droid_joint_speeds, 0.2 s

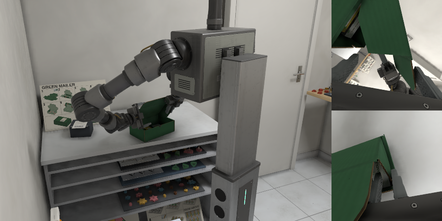R joints 85 7 -124 116 -72 -48 28, 467 -112 131, 50 0 -87, -8 -100 -4, 20. L joints 48 45 -104 100 19 19 -18, 453 75 164, 27 -96 -10, 39 1 92, 110. Torso joints 918. Base. Camera -750 969 728, 71 -62 -34, -66 -75 -1

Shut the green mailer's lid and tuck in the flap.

[0.18, -0.07, -0.10, 0.29, -0.12, 0.03, 0.15, 0.82, 0.00, 0.00, 0.00, 0.00, 0.00, 0.00, 0.00, 0.00, 0.000, 0.000, 0.000, 0.00]
